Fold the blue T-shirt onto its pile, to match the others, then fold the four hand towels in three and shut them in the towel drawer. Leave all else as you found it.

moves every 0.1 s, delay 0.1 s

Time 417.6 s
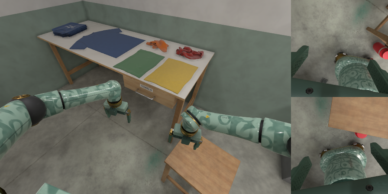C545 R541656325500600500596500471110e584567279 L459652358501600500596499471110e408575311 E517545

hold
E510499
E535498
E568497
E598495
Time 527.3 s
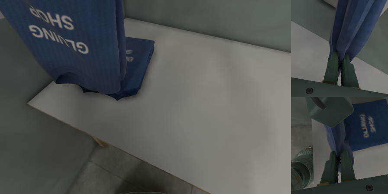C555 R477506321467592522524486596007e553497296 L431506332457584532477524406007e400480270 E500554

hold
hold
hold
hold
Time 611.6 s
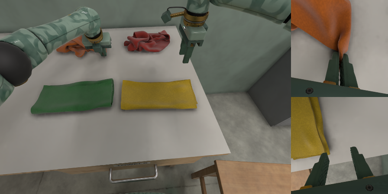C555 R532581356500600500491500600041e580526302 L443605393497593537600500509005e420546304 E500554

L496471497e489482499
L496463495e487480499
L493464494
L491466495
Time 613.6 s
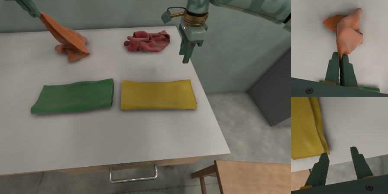C555 R532581356500600500491500600041e580526302 L399552376497594534600500509005e388521289 E500554

L467485487
L466486486
L467487486
L468486487
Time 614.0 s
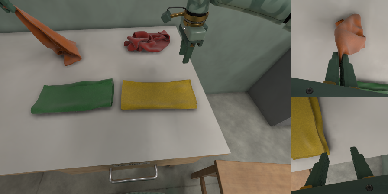C555 R532581356500600500491500600041e580526302 L384546371497594534600500509005e383519284 E500554

L474489489
L481492492
L490495496
hold
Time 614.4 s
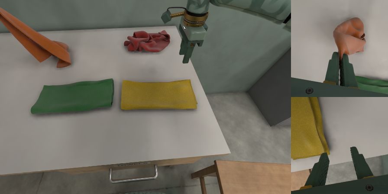C555 R532581356500600500491500600041e580526302 L373542367497594534600500509005e380518281 E500554

hold
hold
L500499499
hold
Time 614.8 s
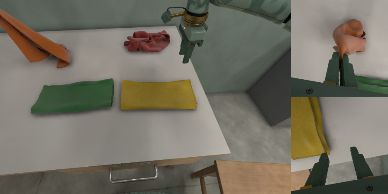C555 R532581356500600500491500600041e580526302 L372541366497594534600500509005e380518281 E500554

hold
hold
hold
hold
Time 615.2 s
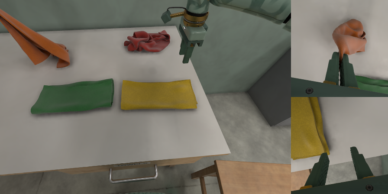C555 R532581356500600500491500600041e580526302 L372541366497594534600500509005e380518281 E500554

hold
hold
hold
hold
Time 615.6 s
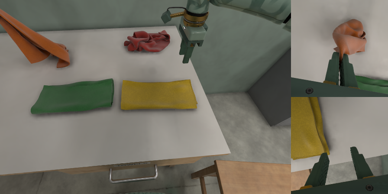C555 R532581356500600500491500600041e580526302 L372541366497594534600500509005e380518281 E500554

hold
hold
hold
hold
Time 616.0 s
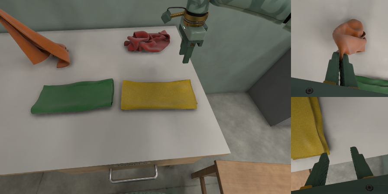C555 R532581356500600500491500600041e580526302 L372541366497594534600500509005e380518281 E500554

hold
hold
hold
B500504500
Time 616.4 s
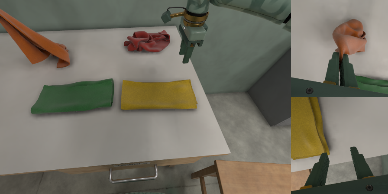C555 R532581356500600500491500600041e580526302 L372541366497594534600500509005e380518281 E500554

B499509501
B499515502
B498521502
B498527502
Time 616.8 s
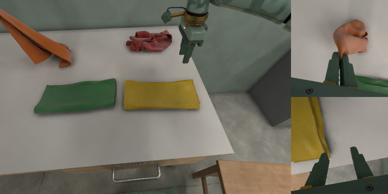C555 R532581356500600500491500600041e580526302 L372541366497594534600500509005e380518281 E500554

B497532503
B497537504
B497541504
B496546504
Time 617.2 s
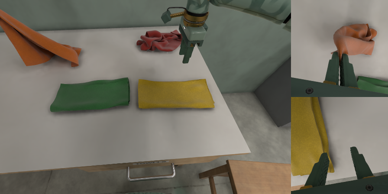C555 R532581356500600500491500600041e578526302 L372541366497594534600500509005e377518280 E500554

B495550505
B495553505
B496556505
B495558506
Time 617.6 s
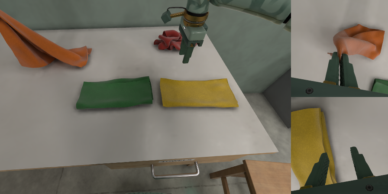C555 R532581356500600500491500600041e577526302 L372541366497594534600500509005e377518280 E500554

B495560506
B495562506
L500499499 B495562506
B494562506
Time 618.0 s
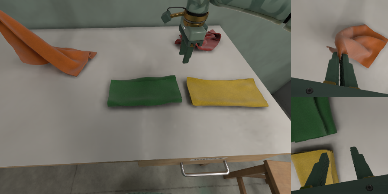C555 R532581356500600500491500600041e580526302 L372541366497594534600500509005e380518281 E500554

L500499499500500500500 B494562506
B495561506
B495560506
B495558506
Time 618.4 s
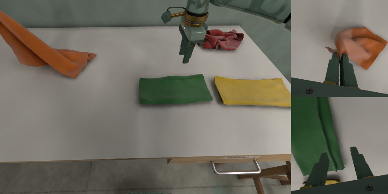C555 R532581356500600500491500600041e580526302 L372541366497594534600500509005e380518281 E500554

B495554505
B496551505
B496548505
B496544504
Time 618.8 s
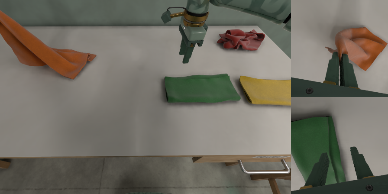C555 R532581356500600500491500600041e580526302 L372541366497594534600500509005e380518281 E500554

B497539503
B497534503
B497529503
L501499499 B498524503
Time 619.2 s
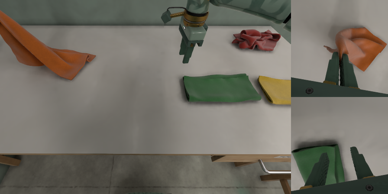C555 R532581356500600500491500600041e579526302 L372541366497594534600500509005e379518280 E500554

B499518502
B499512501
B499506501
hold
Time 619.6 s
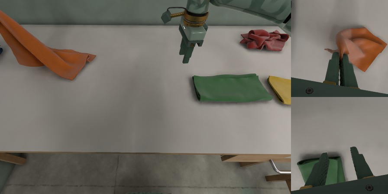C555 R532581356500600500491500600041e581526302 L372541366497594534600500509005e380518281 E500554

hold
hold
hold
hold
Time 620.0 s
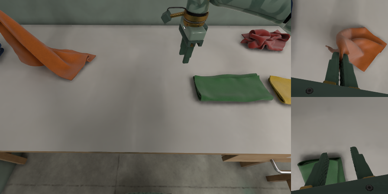C555 R532581356500600500491500600041e580526302 L372541366497594534600500509005e380518281 E500554

hold
hold
hold
hold
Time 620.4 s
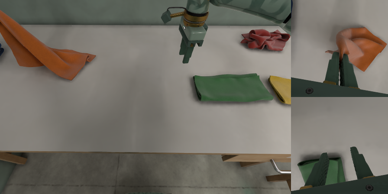C555 R532581356500600500491500600041e580526302 L372541366497594534600500509005e380518281 E500554

hold
hold
hold
hold
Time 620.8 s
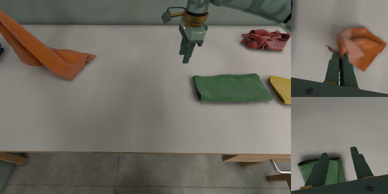C555 R532581356500600500491500600041e580526302 L372541366497594534600500509005e380518281 E500554

hold
hold
hold
hold
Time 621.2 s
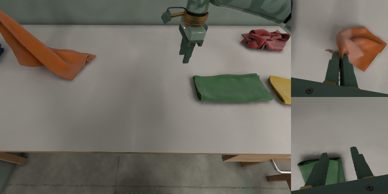C555 R532581356500600500491500600041e580526302 L372541366497594534600500509005e380518281 E500554

hold
hold
hold
hold
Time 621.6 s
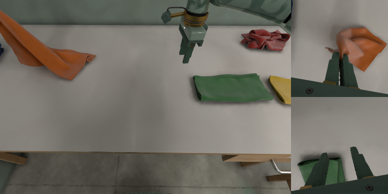C555 R532581356500600500491500600041e580526302 L372541366497594534600500509005e380518281 E500554

hold
hold
L501499499 B500501500
L502499499
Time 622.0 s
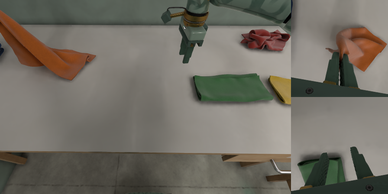C555 R532581356500600500491500600041e580526302 L372541366497594534600500509005e380518281 E500554

L502499499 B500502500
L503499499 B500503500
L503499499 B500504500
L504499499 B500505500
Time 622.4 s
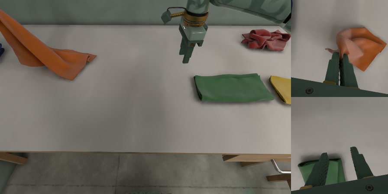C555 R532581356500600500491500600041e580526302 L373541366497594534600500509005e380518280 E500554

L505499499 B500505500
L506499499 B500506500
L507499499 B501507499
L507500499 B501508499
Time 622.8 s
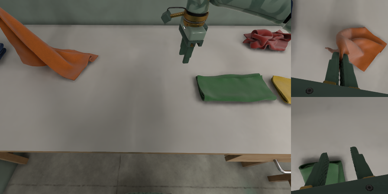C555 R532581356500600500491500600041e580526302 L376541366497594534600500509005e380518280 E500554

L508500499 B500508500
L508499499 B500508500
L509498498 B500509500
L510499499 B500510500
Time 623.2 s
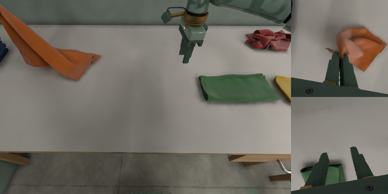C555 R532581356500600500491500600041e581526302 L379541366497594534600500509005e380518280 E500554

L510499499 B501511499
L511499499 B501512499
L512499499 B500512500
L512499498 B500512500
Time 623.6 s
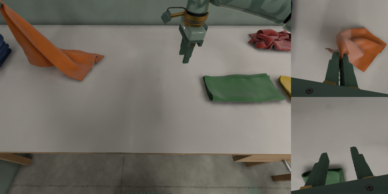C555 R532581356500600500491500600041e581526302 L384541366497594534600500509005e380518280 E500554

L513498498 B500513499
L513499499 B501514499
L513500499 B501514500
L514500499 B500515500
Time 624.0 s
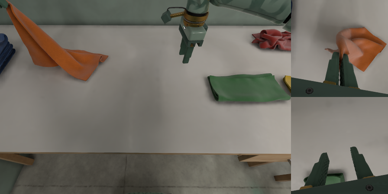C555 R532581356500600500491500600041e581526302 L389541365497594534600500509005e380518280 E500554

L515499498 B500515499
L514498498 B501515499
L515499499 B501516500
L515500499 B500516500
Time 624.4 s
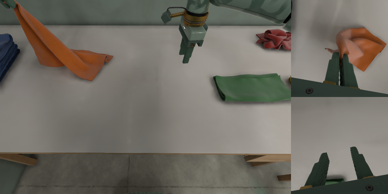C555 R532581356500600500491500600041e581526302 L396541365497594534600500509005e381517281 E500554

L515499498 B500516499
L517498498 B501517499
L517499499500499500500 B501517499
L516500499 B501517499
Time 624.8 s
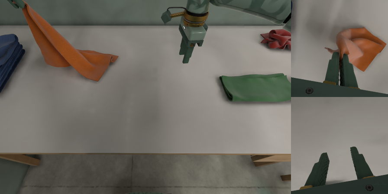C555 R532581356500600500491500600041e581526302 L402541365497594534600500509005e382517282 E500554

L516499498 B500517500
L517499498 B500518500
L517499498 B501518499
L516499499 B501518499
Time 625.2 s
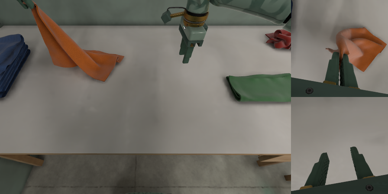C555 R532581356500600500491500600041e581526302 L410541364496594534600500510005e384516284 E500554

L517499499 B501518499
L517498498 B500517499
L517499498 B500517500
L518499498 B501518500
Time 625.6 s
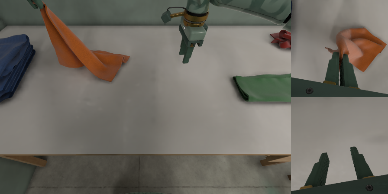C555 R532581356500600500491500600041e581526302 L417541364497594534600500510005e387515285 E500554

L516499499 B501518499
L516500499 B500517499
L517499498 B500517500
L517498498 B501517500
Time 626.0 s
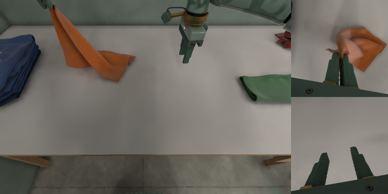C555 R532581356500600500491500600041e580526302 L425541364496594534600500510005e389514287 E500554

L516500499 B501517499
L516500499 B501517499
L516499498 B500516499
L515498498 B500516499
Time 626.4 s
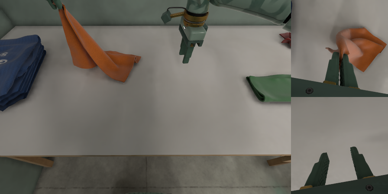C555 R532581356500600500491500600041e581526302 L431541363496594534600500510005e392513289 E500554

L515499498 B501515500
L514499499 B501515500
L514499500 B500515499
L513499499 B500514499
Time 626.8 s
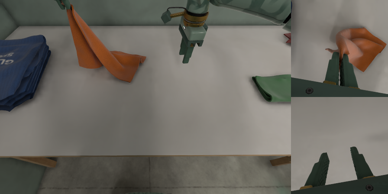C555 R532581356500600500491500600041e581526302 L437541363497594534600500510005e395512290 E500554

L513499498501499500500 B501514500
L513499499 B501513500
L512499499 B500513499
L512499498 B500512499
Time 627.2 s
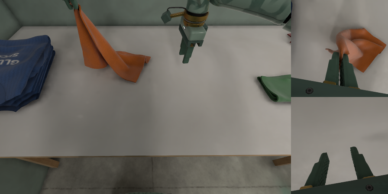C555 R532581356500600500491500600041e581526302 L443541363496594534599500510005e399511292 E500554

L511499498 B500512500
L510499499 B501511500
L509499499 B501510499
L510499499 B500510500
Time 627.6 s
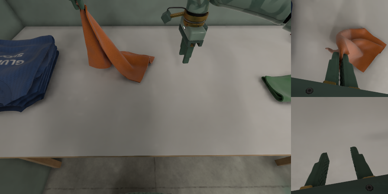C555 R532581356500600500491500600041e581526302 L448541362496594534599500510005e401510293 E500554

L510499499 B500509500
L507499499 B500508500
L507500499 B500508500
L507499499 B500507499
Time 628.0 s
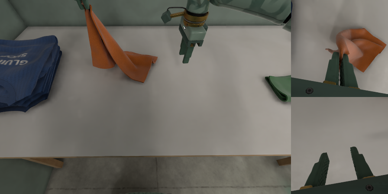C555 R532581356500600500491500600041e581526302 L451541362496594534599500510005e403509294 E500554

L506498499 B501506499
L506499499 B501506500
L505500499 B500505500
L503500499 B500504500
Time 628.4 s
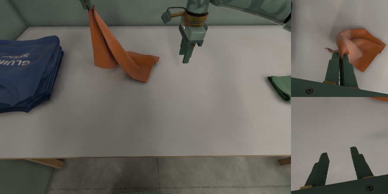C555 R532581356500600500491500600041e580526302 L454541362496594534599500510005e405509295 E500554

L503498498 B500503500
L503499499 B500502500
hold
B500501500
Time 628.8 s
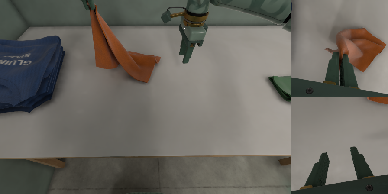C555 R532581356500600500491500600041e580526302 L455541362496594534599500510005e406508295 E500554

hold
hold
hold
hold
hold
